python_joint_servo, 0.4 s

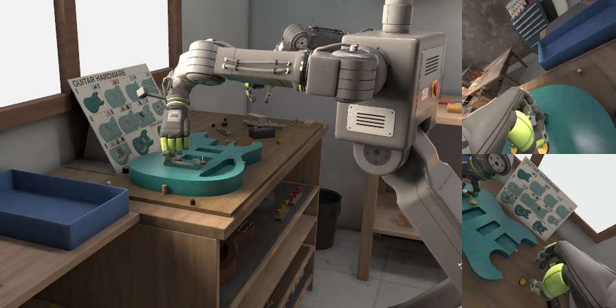R joints 89 56 -81 119 66 -71 49, 483 -177 185, 0 1 -100, 96 29 0, 27, tips 15 26 124, 24 68 125, 6 68 125, -10 40 66, -21 39 60. L joints 93 16 -114 61 93 -107 163, 533 214 68, 0 1 -100, 51 -86 -1, 6, tips 18 -31 106, 18 -60 107, 7 -44 72, -10 -40 64, -21 -39 58. Torso joints 365. Base. Camera -333 1240 496, 52 -80 -29, -84 -55 1
right.servo_j([1.556, 0.980, -1.422, 2.072, 1.155, -1.243, 0.859])
right.gripper.move(0.027)
right.move_thumb(0.015, 0.026, 0.124)
right.move_index(0.024, 0.068, 0.125)
right.move_middle(0.006, 0.068, 0.125)
right.move_ring(-0.010, 0.040, 0.066)
right.move_little(-0.021, 0.039, 0.060)
left.servo_j([1.624, 0.279, -1.986, 1.061, 1.629, -1.872, 2.843])
left.gripper.move(0.006)
left.move_thumb(0.018, -0.031, 0.106)
left.move_index(0.018, -0.060, 0.107)
left.move_middle(0.007, -0.044, 0.072)
left.move_ring(-0.010, -0.040, 0.064)
left.move_little(-0.021, -0.039, 0.058)
torso.move(0.365)
base.move(0.000, 0.000, 0.000)

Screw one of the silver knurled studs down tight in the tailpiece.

right.servo_j([1.545, 0.979, -1.413, 2.073, 1.150, -1.246, 0.859])
right.move_ring(-0.010, 0.040, 0.065)
left.servo_j([1.691, 0.360, -2.044, 1.340, 1.456, -1.737, 2.617])
left.gripper.move(0.000)
left.move_thumb(0.018, -0.039, 0.103)
left.move_index(0.019, -0.052, 0.104)
left.move_middle(0.007, -0.044, 0.067)
left.move_ring(-0.010, -0.040, 0.061)
left.move_little(-0.020, -0.040, 0.055)
torso.move(0.367)
